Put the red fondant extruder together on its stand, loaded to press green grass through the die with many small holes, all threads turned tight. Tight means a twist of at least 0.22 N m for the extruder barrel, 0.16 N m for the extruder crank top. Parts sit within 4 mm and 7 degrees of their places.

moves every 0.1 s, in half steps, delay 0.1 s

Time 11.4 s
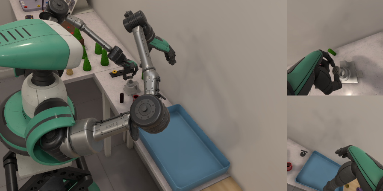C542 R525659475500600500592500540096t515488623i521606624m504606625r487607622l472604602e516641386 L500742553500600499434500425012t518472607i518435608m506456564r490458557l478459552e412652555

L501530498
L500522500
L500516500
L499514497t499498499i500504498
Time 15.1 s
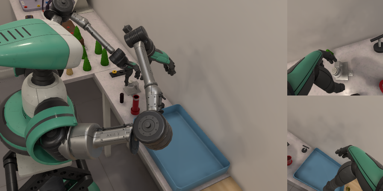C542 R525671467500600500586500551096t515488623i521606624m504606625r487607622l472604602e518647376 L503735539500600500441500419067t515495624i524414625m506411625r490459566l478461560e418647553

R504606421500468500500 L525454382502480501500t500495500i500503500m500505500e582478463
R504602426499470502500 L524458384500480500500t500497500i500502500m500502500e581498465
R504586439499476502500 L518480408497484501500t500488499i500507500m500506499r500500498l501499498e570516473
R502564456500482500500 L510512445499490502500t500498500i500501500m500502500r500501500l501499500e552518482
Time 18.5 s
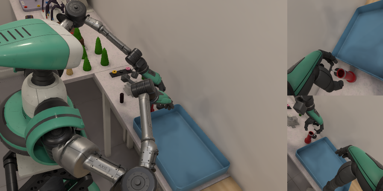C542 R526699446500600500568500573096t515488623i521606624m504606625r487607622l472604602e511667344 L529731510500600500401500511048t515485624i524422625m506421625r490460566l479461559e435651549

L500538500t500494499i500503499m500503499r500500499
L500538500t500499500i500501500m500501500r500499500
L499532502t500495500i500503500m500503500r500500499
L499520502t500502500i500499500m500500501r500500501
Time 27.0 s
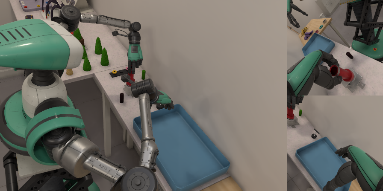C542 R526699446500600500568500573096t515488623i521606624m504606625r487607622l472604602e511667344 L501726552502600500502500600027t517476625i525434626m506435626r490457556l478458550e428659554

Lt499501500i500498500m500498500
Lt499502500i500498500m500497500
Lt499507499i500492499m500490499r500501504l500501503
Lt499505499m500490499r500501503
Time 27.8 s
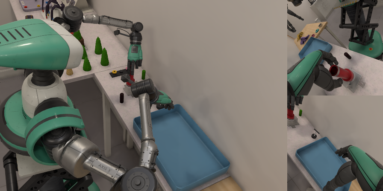C542 R526699446500600500568500573096t515488623i521606624m504606625r487607622l472604602e511668344 L501726552502600501499499600042t515482624i524425625m506425625r490459562l479460556e427659554

L500500500499424502500m500501500r500500502l500500503
L498498499500398500500r500500502l500500502
L498498499500384500500r500500502l501500502
L498498499498382499500
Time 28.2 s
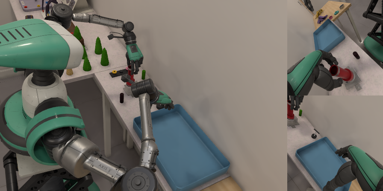C542 R526699446500600500568500573096t515488623i521606624m504606625r487607622l472604602e511668344 L501726553499600501440498580041t515481624i523425625m506426625r490459565l478461559e410659557

L501498498498394499500
L502498496499408497500
L502498496501416498500
L501498498500420500500
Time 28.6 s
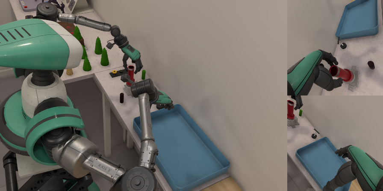C542 R526699446500600500568500573096t515488623i521606624m504606625r487607622l472604602e511668344 L501726552500600500403499523041t515481624i523425625m506426625r490459566l479461560e397658557

L500498500500424500500
L500500500500424500500
L498500499500420500500e514492498
L500500500502412501500e523518507
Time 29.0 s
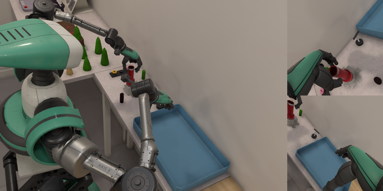C542 R526699446500600500568500573096t515488623i521606624m504606625r487607622l472604602e511668344 L501726552500600500403499477041t515481624i523425625m506426625r490459566l479461560e396653555

L500500504502404501500
L500498504502392501500e580466494
L501496503502384501500
L502498501502380501500
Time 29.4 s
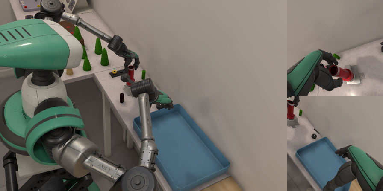C542 R526699446500600500568500573096t515488623i521606624m504606625r487607622l472604602e511668344 L501726552500600499441499420041t515481624i523425625m506426625r490459566l479461560e405651555

L502500501502378501500t500496500i500504500m500504500
L500500500502378501500t500495500i500509500
L500500500501378503500i500504500m500504500
L500498500499380502500t500496500i500504500m500504500
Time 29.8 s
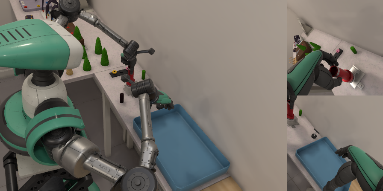C542 R526699446500600500568500573096t515488623i521606624m504606625r487607622l472604602e511668344 L501726553501600500531500405032t515477624i523432625m506430625r490459566l479461560e433644547

L501500498499388502500t500501500i500503500m500504500
L499500497499410502500t500500499i500501500m500501500
L499500497499444502500t500492498i500502499m500503499l500500499
L500498500500494500500t502480495i499508498m500508497r500500498l500500497
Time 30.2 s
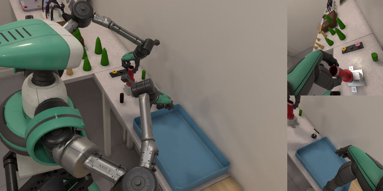C542 R526699446500600500568500573096t515488623i521606624m504606625r487607622l472604602e511668344 L501726552500600500580500439029t515477624i524433625m506432625r490459566l479461560e442647543

L498500499500542500500t503471491i498514496m500513495r500500497e478496511
L498500499498584499500t503471490i498514496m500514495r500500497l501500497
L497500501498610499500t502471490i498514496r500500497
L497500501498620499500r500500497l501499498
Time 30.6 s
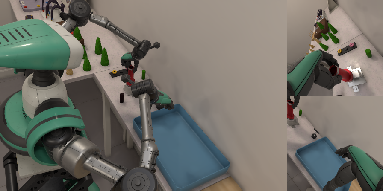C542 R526699446500600500568500573096t515488623i521606624m504606625r487607622l472604602e511668344 L501726552500600500554500416023t517473624i524435625m506434625r490459562l479461556e439647545

L498500499500620500500l500500498
L498502499500620500500r500499497l500500498
L498502499500622500500
L498502499498622499500t500471489r500499497l500499498
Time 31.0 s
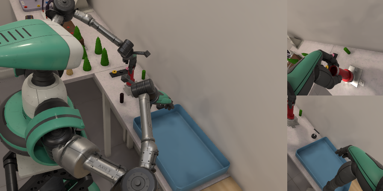C542 R526699446500600500568500573096t515488623i521606624m504606625r487607622l472604602e511668344 L501726552500600500462500407023t517473624i524435625m506434625r490459559l479460553e415647553

L498502499498618499500e386564525
L498502499498608499500e410548512
L498502499498600499500r500499499l500499499e445510498
L500500500499590497500e470490493
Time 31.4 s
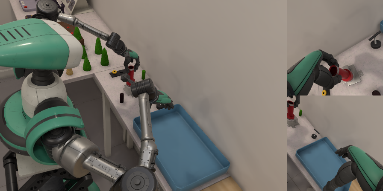C542 R526699446500600500568500573096t515488623i521606624m504606625r487607622l472604602e511667344 L501726552499600500408499460023t516472624i524435625m506434625r490458557l478459552e398654556

L499500502499582497500
L501500503499576497500
L501500503500576500500
L501500503500580500500
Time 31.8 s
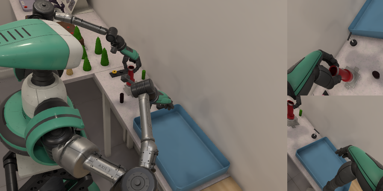C542 R526699446500600500568500573096t515488623i521606624m504606625r487607622l472604602e511668344 L501726552499600500401499514023t516473624i524435625m506434625r490458556l478458551e396656556

L502500501500584500500
L501500503500592500500
L503500504500604500500t501473490i498512496r499499499
L503500504498614499500
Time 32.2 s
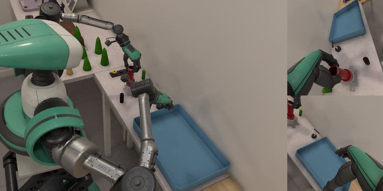C542 R526699446500600500568500573096t515488623i521606624m504606625r487607622l472604602e511668344 L501726552499600501429499571023t516473624i524435625m507434625r490457556l478458551e407658557

L504500502498618499500t500475491m499512495
L504500500500606500500t499487497i499506498m500506498
L504500500500586500500t499500500i500501500m501500500r501500500
L503500499500554500500t499501500i500499500m500499500
